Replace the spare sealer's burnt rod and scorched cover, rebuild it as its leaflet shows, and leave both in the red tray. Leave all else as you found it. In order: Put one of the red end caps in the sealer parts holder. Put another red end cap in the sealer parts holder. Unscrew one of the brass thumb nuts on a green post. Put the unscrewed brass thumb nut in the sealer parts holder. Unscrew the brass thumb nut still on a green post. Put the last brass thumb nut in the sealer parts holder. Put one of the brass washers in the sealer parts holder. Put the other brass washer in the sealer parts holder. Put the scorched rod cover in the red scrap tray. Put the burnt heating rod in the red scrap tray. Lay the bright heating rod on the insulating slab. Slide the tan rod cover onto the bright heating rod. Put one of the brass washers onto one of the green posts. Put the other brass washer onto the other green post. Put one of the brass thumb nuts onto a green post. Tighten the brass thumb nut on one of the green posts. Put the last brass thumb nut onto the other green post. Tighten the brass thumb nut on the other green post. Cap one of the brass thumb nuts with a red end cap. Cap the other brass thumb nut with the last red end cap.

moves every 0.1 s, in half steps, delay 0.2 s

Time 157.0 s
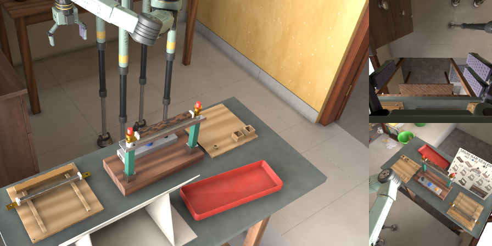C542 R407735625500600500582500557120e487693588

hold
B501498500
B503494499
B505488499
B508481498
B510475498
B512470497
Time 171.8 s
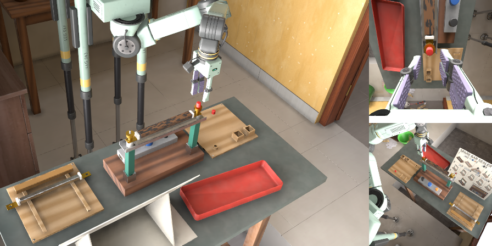C542 R537713527500600501444499583036e547680612

hold
hold
hold
R500520504500498500494
R500536506
R500536504
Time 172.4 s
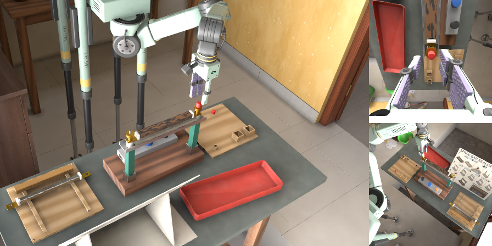C542 R536715526500600500444500583036e547681611

R500524500
hold
R500502500
hold
R500500500500500500479
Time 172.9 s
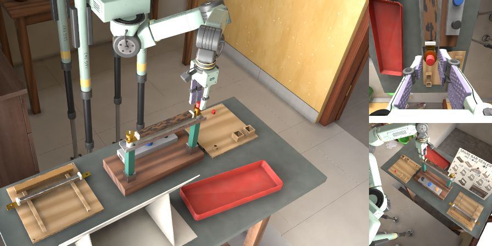C542 R536721526500600500443500582030e549684612

hold
hold
hold
hold
hold
hold
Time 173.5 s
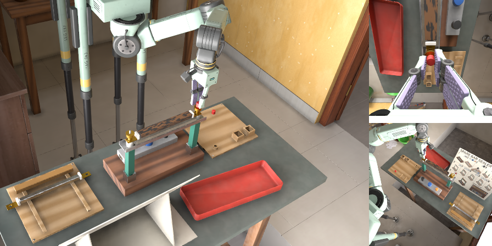C542 R536721526500600500443500582015e549684612

hold
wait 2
R500490500
R500480500
R500470502
R500472504
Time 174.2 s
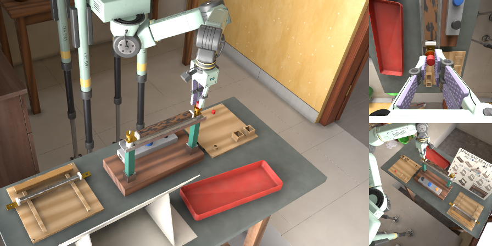C542 R536721526500600500443500582014e549684612

R511478513
R525486527
R538508550
R547538566
R547564568
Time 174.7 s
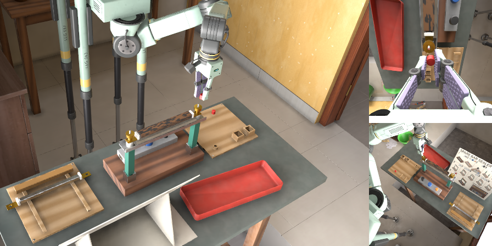C542 R540715530500600500443500582014e548682614

R539580564
R529592560
R521596555
R516600549
R512600545
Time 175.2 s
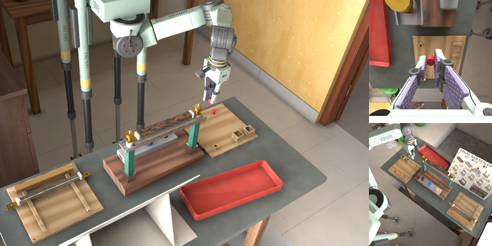C542 R550734547500600500443500582014e552693633

R510602545
R508600544
R506602544
R506602542
R506596536
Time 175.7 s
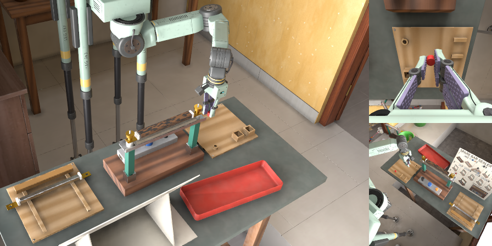C542 R552759558500600500443500582014e552708648

R506586530
R503560518
R502536506
R500520500
R500514500
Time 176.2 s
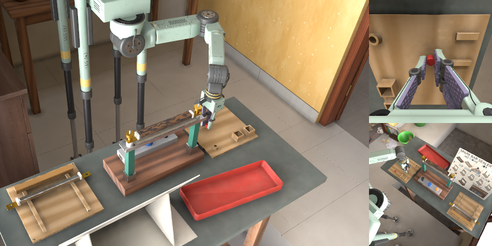C542 R554782567500600500443500582014e549720657

hold
R500502500
hold
hold
R500500500500500500512
hold
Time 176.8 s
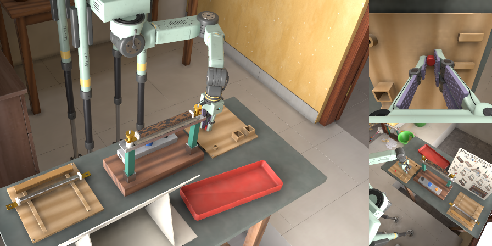C542 R554785567500600500443500582014e549721657

hold
hold
hold
hold
hold
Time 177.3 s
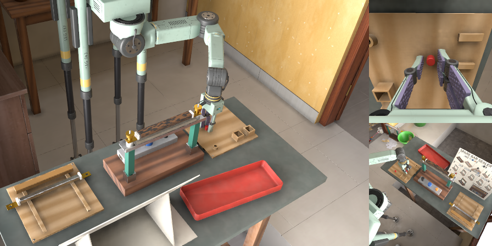C542 R554785567500600500443500582026e549721657

hold
R500482500
R500462498500504500512
R495438488500522500500
R491420476500544500500
R490410465500558500500
R488404459500564500500
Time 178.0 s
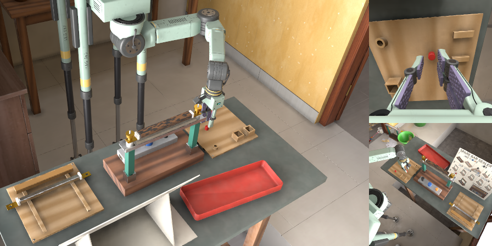C542 R553776565500600500452500588026e550718656

R488404459500566500500
R492404462502566500500e506446454
R494404464502564500500e498430456
R492400462500566502500e498440452
R490402461500564502500
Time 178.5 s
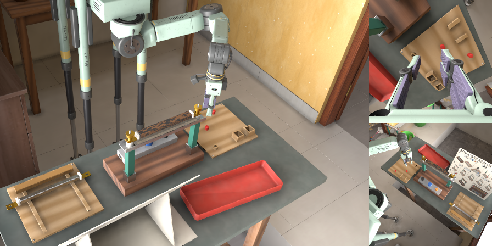C542 R551753556500600500503500600038e552706646

R490402459500564500500
R488404455500564500500
R484410451500564500500e489444441
R477424445500562500500e485442437
R467438440500560500500e490464429
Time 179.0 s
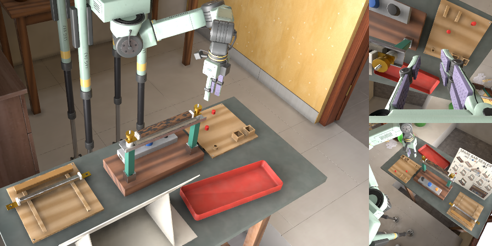C542 R548724544500600500563500577038e552694631

R459468436500556500500
R459498438500548498500
R464518452500540500500
R477526473500528500500
R491518490498516500500
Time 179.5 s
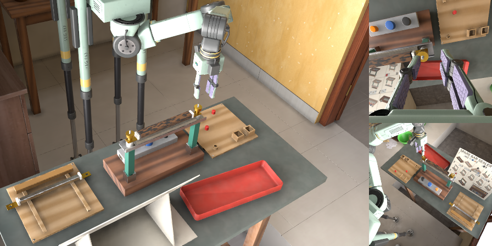C542 R538714529500600501593500537038e550686613

R498508496
R500500500
R500500500
R500504500500498500500
R500520500500492500500
R498536498500486500500
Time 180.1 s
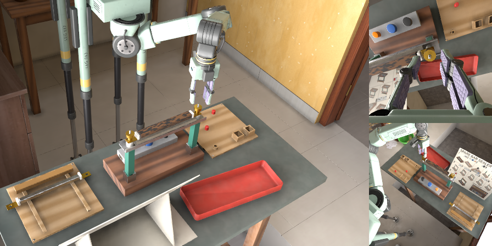C542 R536717526500600500596500528038e551689610

R498538498
R500526500
R500512500
hold
R500500500
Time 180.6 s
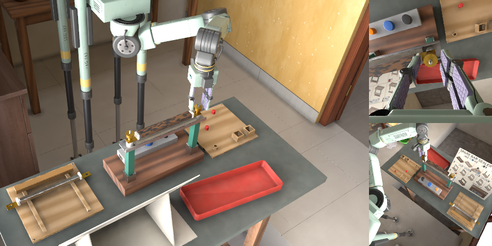C542 R536724526500600500594500534038e552692610

R500500500500500500478
hold
hold
hold
hold
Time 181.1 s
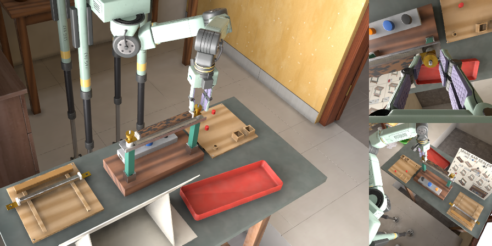C542 R536725526500600500594500534031e552692610

hold
hold
hold
hold
hold
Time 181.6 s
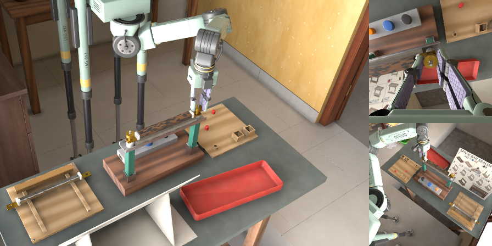C542 R536725526500600500594500534025e552692610

R502500500500452500500
R502500500500404500500e485462513
R500500502500384500500
R500500502500384500500
R502500500500382500500e492480506
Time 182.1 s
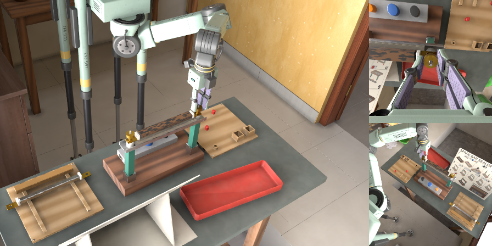C542 R536725526500600500577500563025e551688612

R502500500500382500500e498494500
R502500500500382500500e500500498
R500500500500384500500e500502498
R500500500500384500500e498498500
R500500500500384498500e502504498
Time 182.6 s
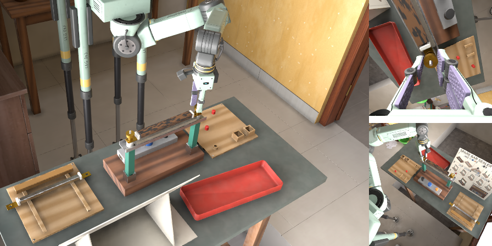C542 R536725526500600500472500596025e549683614

R500500502500384498500
R500500500500384500500e500498500
R500500500500382500500e500500500
R500500500500384500500e502504498
R500500500500384500500e500502500
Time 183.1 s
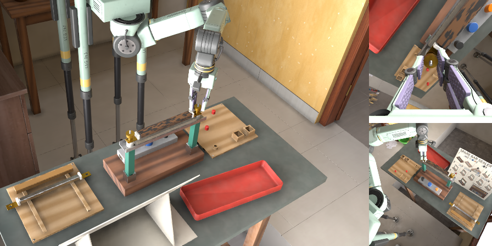C542 R536725526500600500402500522025e548683614

R500500500500382500500e500500500
R500500500500384500500e502504498
R500500500500382498500e500498500
R500500500500384498500e500502498
R500500500500382500500e500500500
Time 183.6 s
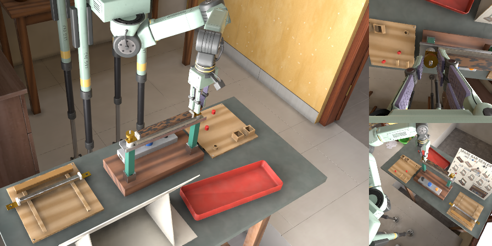C542 R536725526500600500433500425025e549683614

R500500500500384500500e500500498
R500500500500384500500e496492502
R498500500500382500500e498496500
R500500500500392500500
R500500500500430500500
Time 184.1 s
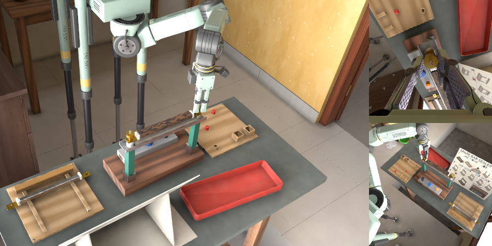C542 R536725526500600500534500406025e548683614

hold
R500500500500496500500
hold
R500500500500500500510
R500500500500500500509
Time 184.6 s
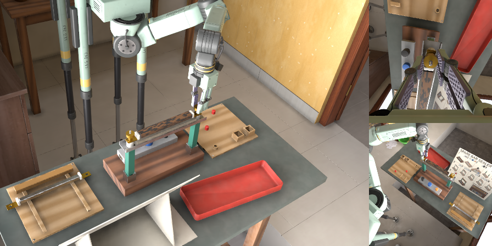C542 R536725526500600500569500428025e547680614

hold
hold
R500500500500508500500e504510496
R500500500500548500500e512524493
R500500500500592500500
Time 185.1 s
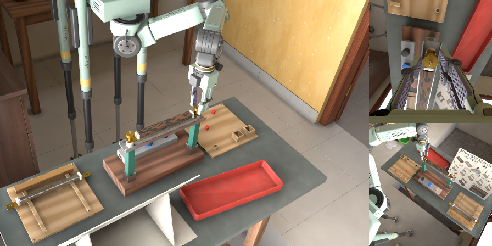C542 R536725526500600500569500427034e547680614

R500500500500616500500
R500500500500618500500
R500500500500618500500
R500500500500618500500e506520490
R500500500500618498500
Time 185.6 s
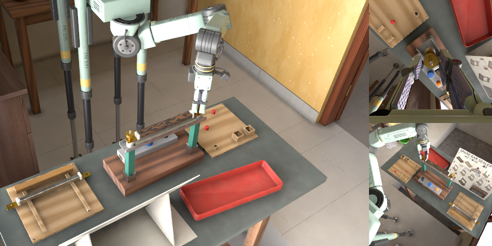C542 R536725526500600500488500401034e551689612

R500500500500618498500e498496498
R500502500500618500500e498494500
R500500500500620500500e496488502
R500500500500620500500e500502498
R500500500500620500500e500498500
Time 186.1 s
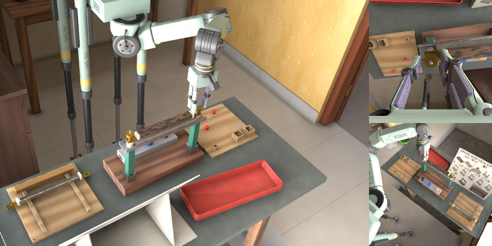C542 R536725526500600500407500464034e552691611

R500500500500620500500e502504498
R500500500500622500500e498496500
R500500500502620500500e500504498
R502500500500618500500e500500500
R500500500500618500500e502504498
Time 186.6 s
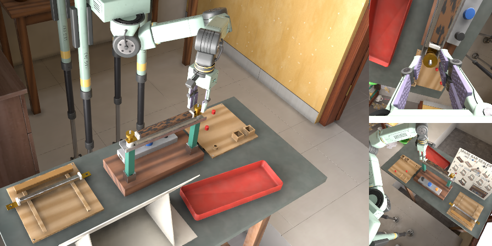C542 R536725526500600500426500567034e552691611

R500500500500622500500e498494500
R500500500500620500500e500502498
R500500500500618500500e500498502
R500500500500618500500e502504498
R500500500500618500500e498496500
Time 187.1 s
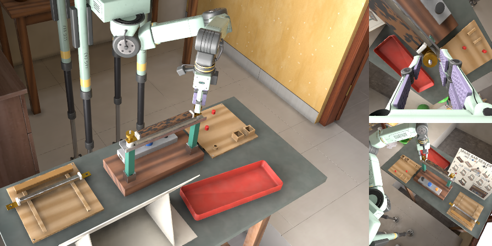C542 R536725526500600500525500597034e552692611

R500502500502620500500
R500500500500612500486e502508494
R500500500500570500500
R500498502500526500500
hold
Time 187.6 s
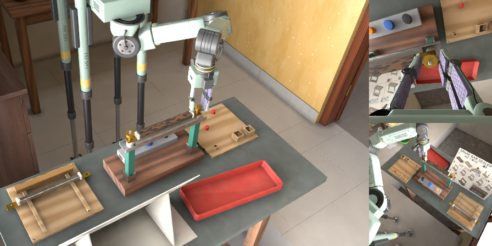C542 R536725526500600500596500528032e553693610

R500500500500500500500
hold
R500500500500492500494
R500500500500452500500
R500500500500408500500
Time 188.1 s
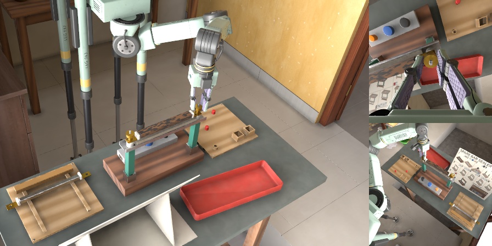C542 R536725526500600500597500524026e553693610

R500500500500386500500e483454515
R500500500500380500500
R500500500500382500500e486468509
R500500500500380500500e492484504
R500500500500380500500e500500498
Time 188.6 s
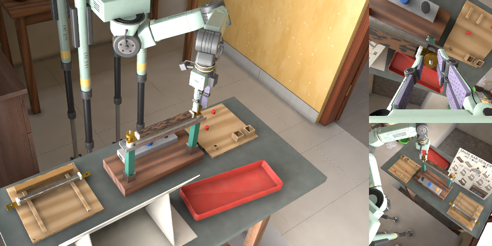C542 R536725526500600500544500590026e550685613

R500500500500380500500e498496500
R500500500500380500500e498498500
R500500500500382500500e496492502
R500500500500380500500e500500498
R500500500500382500500e500500498
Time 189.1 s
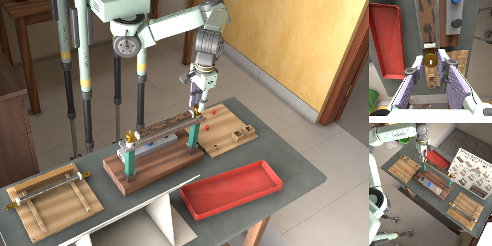C542 R536725526500600500449500586026e548683614

R500500500500382500500e500500498
R500500500500380500500e500500498
R500500500500380500500e498498500
R500500500500382500500e502504498
R498500500500378500500e500498500
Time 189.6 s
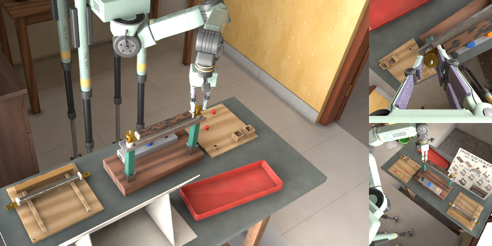C542 R536725526500600500401500484026e548683614

R498500500500380500500e500500498
R500500500500382500500e500500500
R500500500500380500500e500500500
R500500500500380500500e502504498
R500500500500378500500e498496500
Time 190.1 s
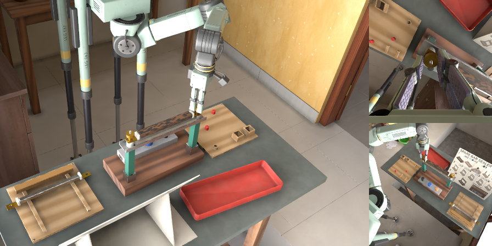C542 R536724526500600500468500405026e548683614

R500500500500382500500e500500498
R500500500500390500500e496494502
R500500500500428500500
R500500500500472500500
hold
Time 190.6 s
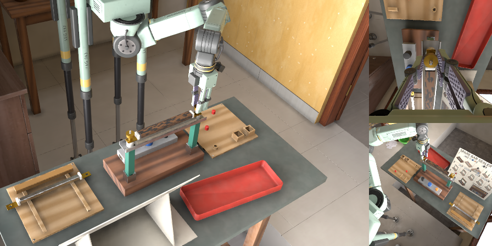C542 R536724526500600500565500424026e548682614

hold
R502500500500502500510
R502500500500502500508
hold
hold
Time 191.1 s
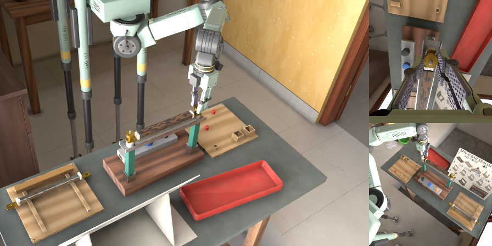C542 R536724526500600500569500428027e547681614

R498500500500508500500
R498500500500548500500
R500500500500592500500
R502500500500614500500
R500500500500618500500e519546481
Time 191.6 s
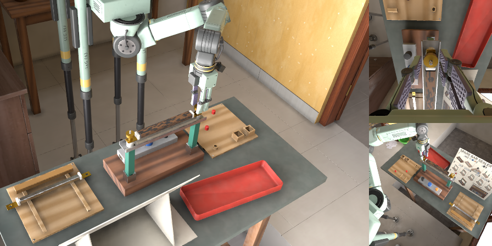C542 R536724526500600500550500414034e548683614

R500500500500620498500
R500502500500620498500e504512490
R500502500502618500500e500502496
R500500500502620500500e498494500
R500500500500618500500e498494502
